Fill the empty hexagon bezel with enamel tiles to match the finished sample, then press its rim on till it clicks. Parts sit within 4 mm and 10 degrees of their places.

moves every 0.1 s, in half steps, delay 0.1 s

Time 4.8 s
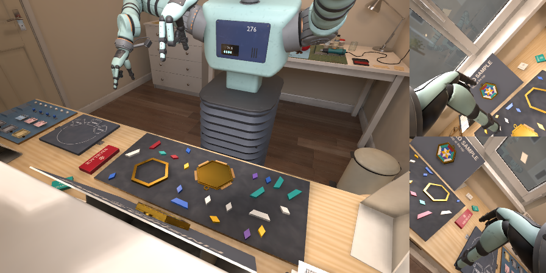C536 R425580443501600500460501408061t513489603i513589604m505536563e428519536 L485533373500600500541500591061t513511603i513411604m505464563e566493371

R502516499502500499500e498518496 L502518499e500492509
R501538497504500498500e496530488 L499536498502500499500e500498509
R499558494505500497500e491540482 L499546498e499510507
R498568492505500497500e488544477 L502546499e498514505
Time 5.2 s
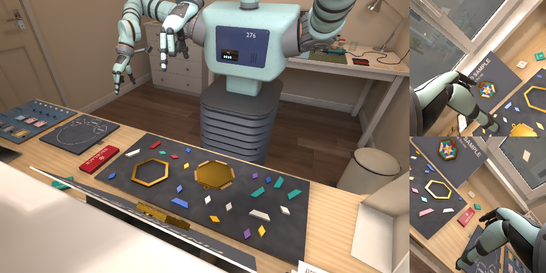C536 R425589442502600503460504408061t513489603i513589604m505536563e427525534 L485541373501600501541499591061t513511603i513411604m505464563e566493373

R499564494505500497500e488544477 L505540502e498514505
R501550497505500497500e491540482 L506528504e500510509
R503526501e497530490 L506510508498500501500e500502513
Re501514497 L505494506e500494513
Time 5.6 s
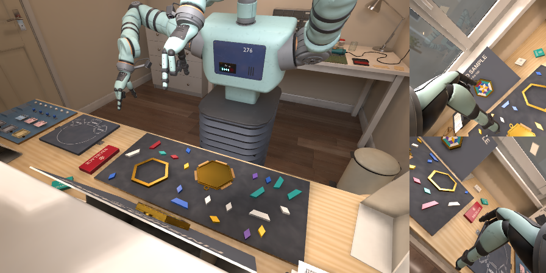C536 R425601441504600507460508409061t513489603i513589604m505536563e425534531 L485549373500600501540499591061t513511603i513411604m505464563e567495374

hold
hold
L503500501
hold
